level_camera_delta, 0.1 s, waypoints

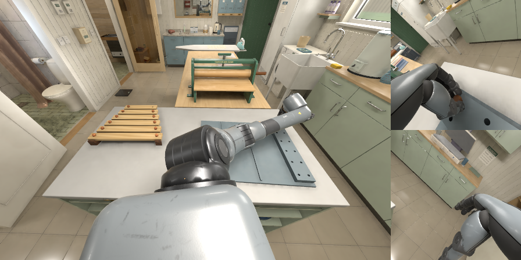R 540 249 -85, 0 100 0, 99 0 12, 96, tips 17 -13 122, 29 106 123, 6 107 125, -18 107 121. L 530 529 596, 1 100 -1, -54 0 -84, 12, tips 17 -32 123, 25 -61 125, 6 -60 125, -13 -40 66. Base. Head 83 45. Camera 586, 0 70 71, 100 0 0

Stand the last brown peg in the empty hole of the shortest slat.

R500499499t500500500i500500500 L501499500499500499499t500499500i500503500m500501500r500500500 B500500500
